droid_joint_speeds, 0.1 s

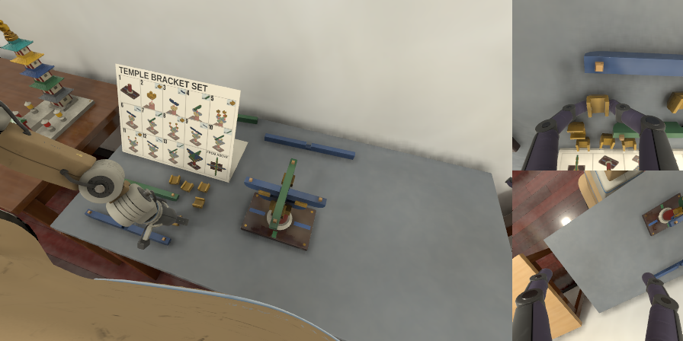R joints 135 38 -115 110 -84 34 95, 353 -293 422, -1 0 -100, 49 87 -1, 126, tips 0 -74 146, 0 74 147. L joints 57 61 -118 111 -20 -45 36, 268 367 24, 29 4 -96, -15 99 0, 25, tips 0 22 146, 0 -20 146. Torso joints 602. Base. Head 23 54. Camera 83 29 701, 53 22 -82, 39 -92 0

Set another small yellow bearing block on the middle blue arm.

[0.00, 0.00, 0.00, 0.00, 0.00, 0.00, 0.00, 0.00, 0.000, 0.000, 0.000, 0.000, 0.000, 0.000, 0.21, 0.17, 0.13, 0.37, -0.49, -0.11, 0.28, 0.92, 0.000, 0.000, 0.000, 0.000, 0.000, 0.000, 0.000, 0.000, 0.000, 0.00, 0.00, 0.00]
